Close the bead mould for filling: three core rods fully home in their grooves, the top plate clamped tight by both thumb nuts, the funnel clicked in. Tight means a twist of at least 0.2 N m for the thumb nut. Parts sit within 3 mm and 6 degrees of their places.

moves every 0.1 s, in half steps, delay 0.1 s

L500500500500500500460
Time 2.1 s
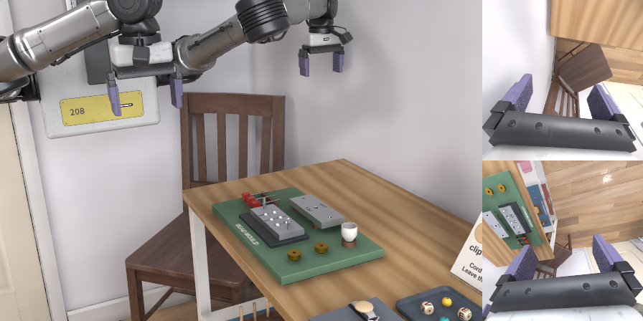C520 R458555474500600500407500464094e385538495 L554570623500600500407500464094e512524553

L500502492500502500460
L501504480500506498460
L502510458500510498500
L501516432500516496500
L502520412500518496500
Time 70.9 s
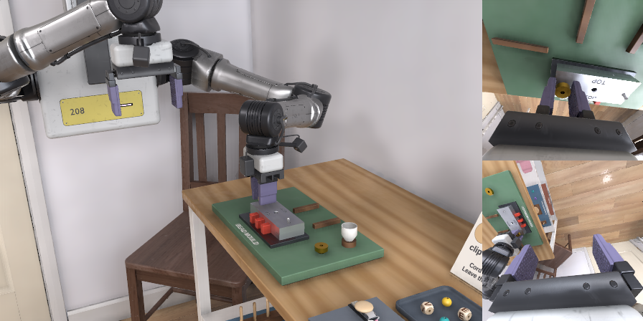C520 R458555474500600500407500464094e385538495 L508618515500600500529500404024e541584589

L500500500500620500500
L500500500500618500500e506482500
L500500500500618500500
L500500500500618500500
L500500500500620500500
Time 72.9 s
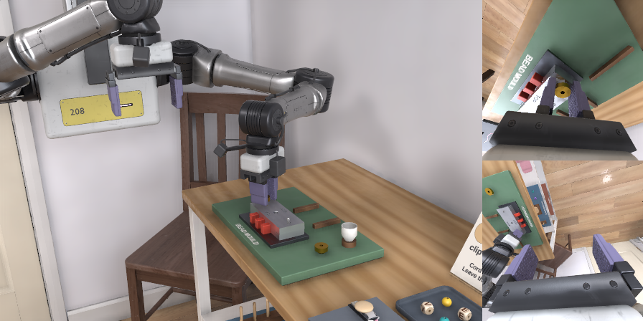C520 R458555474500600500407500464094e385538495 L508618516500600500568500573024e543574589

L500500500500618500500e502490500
L500500500500616500510
L500500500500596500507
L500500500500570500500
L500500500500538500500
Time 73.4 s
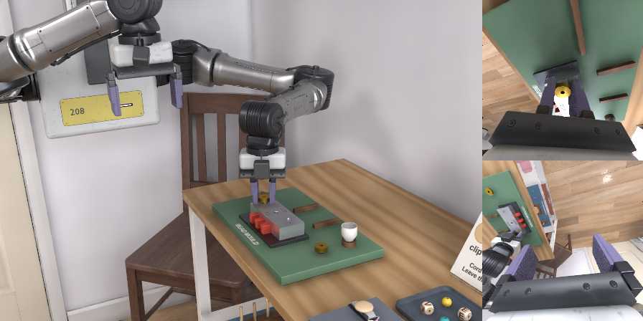C520 R458555474500600500407500464094e385538495 L508618516500600500599500483024e544572589

hold
hold
hold
hold
hold
L500500500500478500500
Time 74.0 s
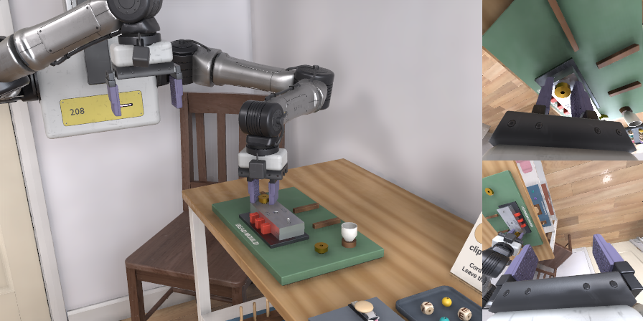C520 R458555474500600500407500464094e385538495 L508618516500600500594500467031e544572589

L500500500500450500500
L500500500500418500500e500500500
L500500500500396500500
L500500500500384500500
L500502500500382500500
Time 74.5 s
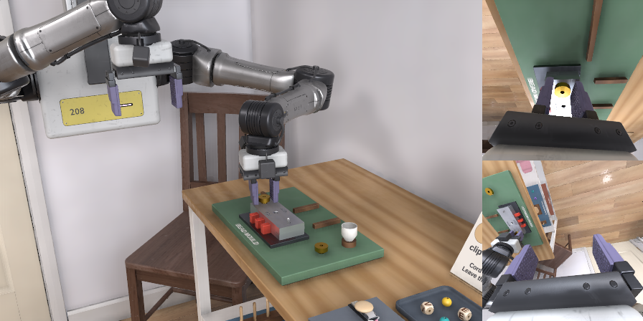C520 R458555474500600500407500464094e385538495 L508618516500600500596500528031e544573589

L498500500500382500500
L500500500500382500500e500502500
L500500500500382500500
L502500500500382500500
L500500500500382500500
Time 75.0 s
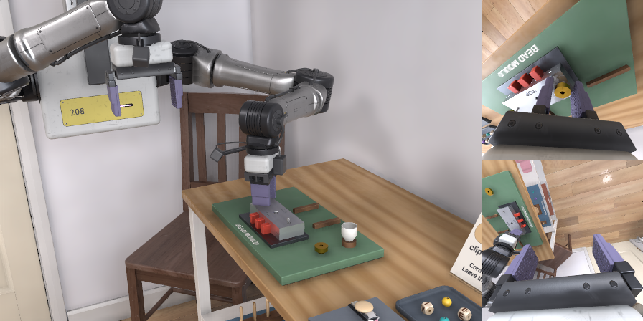C520 R458555474500600500407500464094e385538495 L508618515500600500524500597031e543575589

L498500500500380500500
L498500500500380500500
L500500500500382500500e500504502
L502500500500382500500
L502500500500382500500
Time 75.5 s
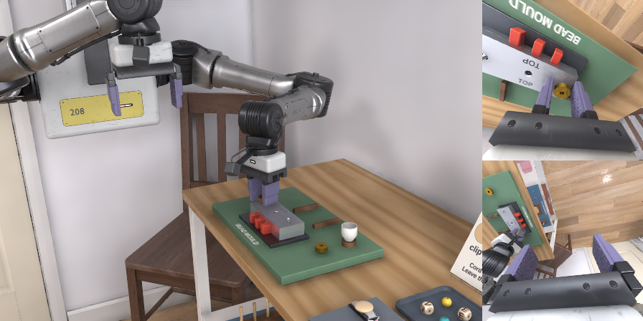C520 R458555474500600500407500464094e385538495 L508619516500600500435500576031e543577589

L500500500500382500500
L498500500500382500500
L498500500500382500500e498506500
L500500500500380500500
L502500500500380500500
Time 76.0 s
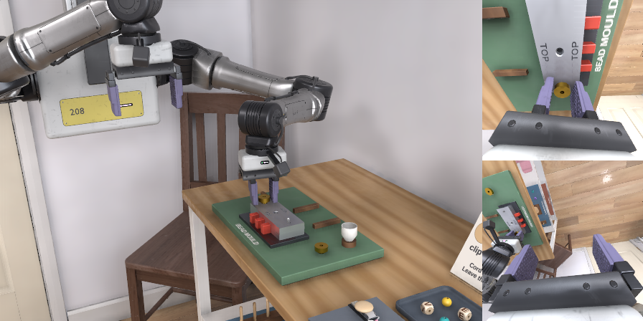C520 R458555474500600500407500464094e385538495 L508618516500600500404500473031e542579589

L500502500500382502500
L498500500498382500500
L500500500500382500500e498508500
L500500500500382500500
L502500500500382500500
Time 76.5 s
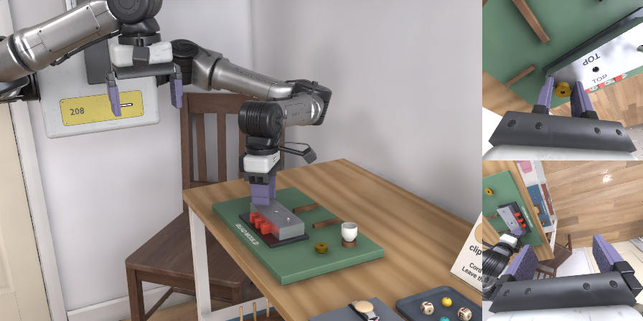C520 R458555474500600500407500464094e385538495 L508619516500600500476500403031e541582589

L500500500500382500500
L500500500500386500482
L500500500498404500500e498506500
L500500500498434500500
L500500500500484500500
